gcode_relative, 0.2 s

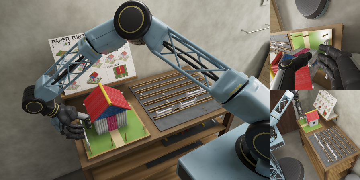R 602 428 156, -1 -51 -86, 22 84 -50, 18, tips 0 -22 176, 30 19 178, 0 19 178, -30 19 179. Base. Camera -77 489 870, 70 -35 -62, -47 -88 -3

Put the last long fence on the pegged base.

G91 G1 X-24.4 Y-32.2 Z19.5 A3.8 B-4.3 C-5.1 S17.8
